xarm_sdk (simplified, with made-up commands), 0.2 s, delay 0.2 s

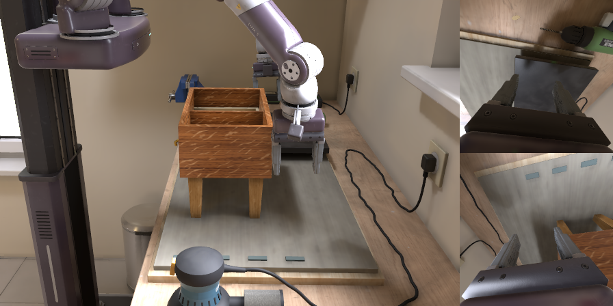R 523 -394 192, 5 17 -98, -100 0 -5, 70. L 512 310 134, 6 -17 -98, 100 0 6, 70. Base. Camera 393 -1267 589, -1 92 -39, 100 1 1
right.set_servo_cartesian([523.2, -394.2, 191.6, -177.1, 9.9, -89.3])
right.set_gripper_position(635)
left.set_servo_cartesian([511.5, 310.1, 133.8, 176.4, 10.0, 89.3])
left.set_gripper_position(630)
base.move(0.0, 0.0, 0.0)

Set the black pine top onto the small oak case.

right.set_servo_cartesian([585.4, -323.7, 169.5, -176.5, 9.8, -89.3])
left.set_servo_cartesian([544.7, 361.8, 101.8, 175.7, 9.9, 89.2])
base.move(0.1, 0.1, 0.0)
